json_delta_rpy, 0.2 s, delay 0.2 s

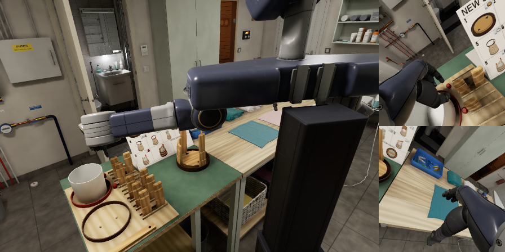R 498 -192 1234, 0 -1 -100, 95 30 0, 96, tips 15 -12 123, 21 106 124, 4 106 125, -13 107 122, -28 104 102. L 431 660 1080, 7 -14 -99, -89 -46 0, 14, tips 15 -26 124, 15 -68 125, 6 -43 74, -10 -40 66, -22 -39 59. Base. Camera -483 334 1645, 89 -9 -45, -12 -99 -4

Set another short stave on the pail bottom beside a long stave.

{"right": {"position": {"x": 0.6, "y": -3.6, "z": -0.8}, "rotation": {"roll": 0.2, "pitch": 0.1, "yaw": 0.0}}, "left": {"position": {"x": 0.4, "y": -3.4, "z": 1.7}, "rotation": {"roll": 0.2, "pitch": 0.0, "yaw": 0.0}, "grip": 0.14}, "base": {"forward": 12.7, "left": -33.0, "turn_left": 1.9}}
